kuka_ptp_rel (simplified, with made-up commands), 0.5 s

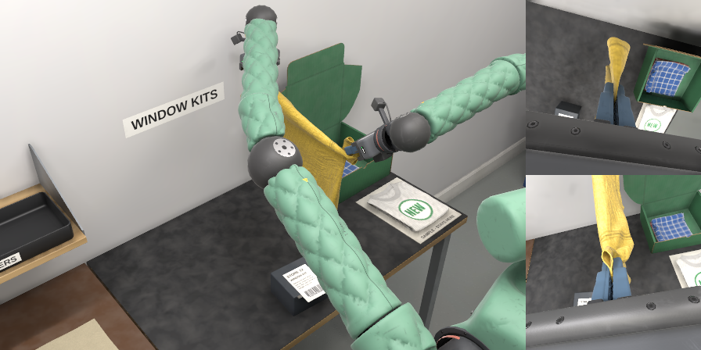R joints 128 44 -96 136 71 -86 -88, 618 -94 403, 79 1 -62, 2 -100 1, 3. L joints 113 -2 -98 37 108 -100 -140, 990 -93 420, 7 1 -100, 1 -100 -1, 3. Torso joints 553. Base. Camera -201 833 1223, 63 -50 -59, -63 -78 -2

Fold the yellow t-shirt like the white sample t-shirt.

R: PTP_REL {A1 -2.93, A2 0.88, A3 -1.81, A4 0.84, A5 -3.63, A6 0.92, A7 0.67}
R: GRIP(0.0)
L: PTP_REL {A1 -1.82, A2 -0.15, A3 0.25, A4 0.20, A5 -1.38, A6 1.77, A7 0.28}
L: GRIP(0.0)
